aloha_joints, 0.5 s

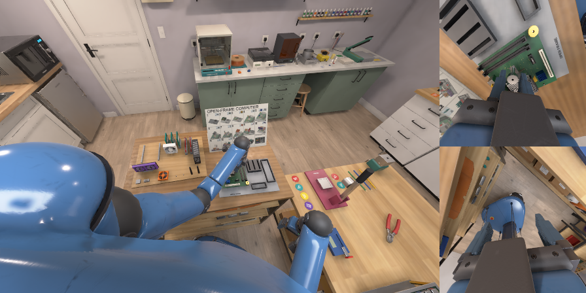R joints 6 -20 132 0 -112 9, 300 -240 955, 0 0 -100, -26 -97 0, 94. L joints -17 22 82 0 -104 -90, 546 76 943, 0 0 -100, -96 28 0, 30. Torso joints 785. Base. Head 20 52. Camera 101 26 1703, 58 21 -79, 34 -94 0
[-0.291, 0.380, 1.434, 0.003, -1.814, -1.567, 0.32, 0.107, -0.344, 2.297, -0.003, -1.954, 0.157, 1.00, 0.785, 0.000, 0.000, 0.000, 0.349, 0.909]

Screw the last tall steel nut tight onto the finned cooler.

[-0.293, 0.378, 1.436, 0.000, -1.810, -0.485, 0.32, 0.107, -0.344, 2.297, -0.003, -1.954, 0.157, 1.00, 0.785, 0.000, 0.000, 0.000, 0.347, 0.909]
